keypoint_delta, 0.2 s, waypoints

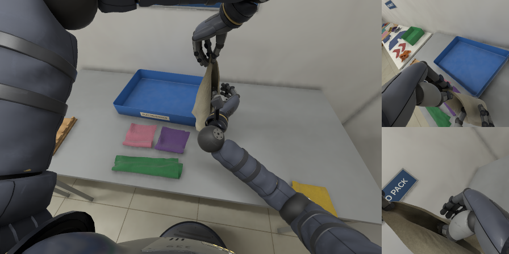R 101 348 447, -27 7 96, 96 0 27, 17, tips 15 32 124, 21 63 125, 4 63 125, -12 62 122, -28 64 109. L 59 237 444, 8 99 11, 82 -1 -57, 0, tips 15 -40 125, 22 -53 126, 4 -51 126, -13 -46 121, -28 -49 109. Base. Head 10 52. Camera 645, 0 79 61, 100 0 0

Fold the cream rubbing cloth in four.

R504514498507498502498499499t500502500i500498499m500499500r500499500l500498500 L500500500503499497496499503t501479491i498513495m500506497l500499500 B500500500 E500500
